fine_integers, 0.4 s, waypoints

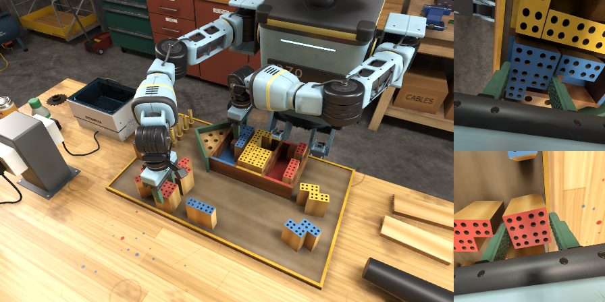R 623 -235 84, 0 0 -100, 100 8 0, 59. L 289 -145 92, -1 -1 -100, 100 0 -1, 54. Base. Camera 1028 187 800, -63 -33 -71, -45 89 -2
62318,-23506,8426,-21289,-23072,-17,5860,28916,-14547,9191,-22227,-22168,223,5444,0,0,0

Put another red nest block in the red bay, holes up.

62318,-23506,8426,-21289,-23072,-17,4260,28917,-14547,9191,-22213,-22171,229,6944,1,-4,0
